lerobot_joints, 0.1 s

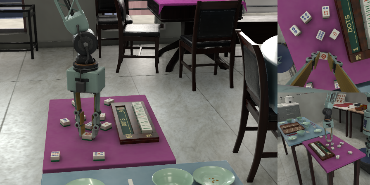R joints -28 52 106 0 22 -63, 696 354 36, 0 0 -100, 100 3 0, 37. Torso joints 161. Base. Camera 1344 -1051 736, -29 90 -34, 95 31 0
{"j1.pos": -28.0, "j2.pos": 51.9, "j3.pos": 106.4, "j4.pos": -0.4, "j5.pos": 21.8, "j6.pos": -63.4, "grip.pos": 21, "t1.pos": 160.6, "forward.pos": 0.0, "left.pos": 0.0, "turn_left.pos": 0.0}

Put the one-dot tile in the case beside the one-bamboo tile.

{"j1.pos": -28.0, "j2.pos": 51.4, "j3.pos": 106.6, "j4.pos": -0.4, "j5.pos": 22.1, "j6.pos": -63.4, "grip.pos": 0, "t1.pos": 160.6, "forward.pos": 0.0, "left.pos": -0.2, "turn_left.pos": 0.0}
